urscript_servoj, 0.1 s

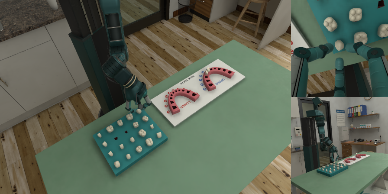R joints 51 11 114 39 -105 127, 356 -236 74, 0 0 -100, -95 -33 0, 29, tips 0 -23 153, 20 11 153, -20 11 153. Torso joints 716. Base. Camera 702 -605 776, -39 48 -78, 83 56 -7
servoj([0.8928, 0.1900, 1.9975, 0.6776, -1.8389, 2.2201])
rq_move(205)
set_thumb([0.000, -0.023, 0.153])
set_index([0.020, 0.011, 0.153])
set_middle([-0.020, 0.011, 0.153])
set_torso([0.716])
set_base([0.000, 0.000, 0.0000])

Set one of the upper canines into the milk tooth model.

servoj([0.8929, 0.1640, 1.9501, 0.6661, -1.7815, 2.1729])
set_index([0.020, 0.012, 0.152])
set_base([0.000, 0.000, -0.0002])
